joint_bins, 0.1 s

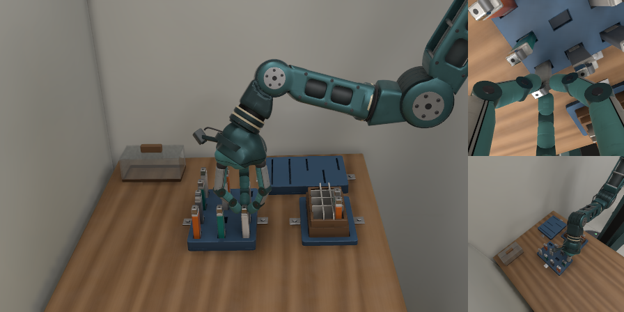R joints -45 19 87 20 -72 149, 386 355 87, 0 0 -100, -25 -97 0, 12, tips 0 -15 153, 12 7 153, -13 8 153. Torso joints 732. Base. Camera -398 1017 686, 69 -57 -44, -66 -75 -6

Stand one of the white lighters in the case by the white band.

128 128 128 128 127 128 0 128 130 125 125 126 125 131 126 125 128 128 128 128
